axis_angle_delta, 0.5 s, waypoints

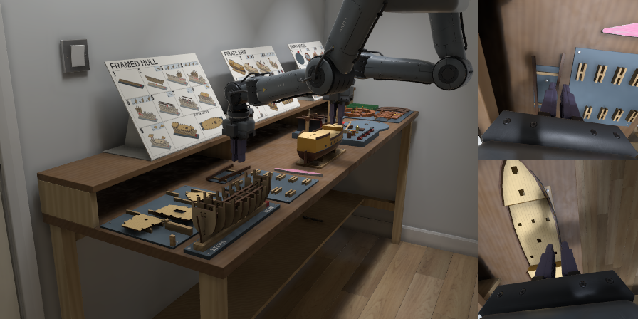R 302 -272 943, 0 1 -100, -100 1 0, 16. L 509 58 862, 0 0 -100, -100 10 0, 13. Base. Camera -215 1296 1277, 48 -83 -28, -86 -50 -1

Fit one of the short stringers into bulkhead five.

right position: 0.0 0.0 0.0
left position: 0.3 2.0 -3.4; rotation: 0.13 0.11 -0.99 0.1
base: 0.0 0.0 0.0
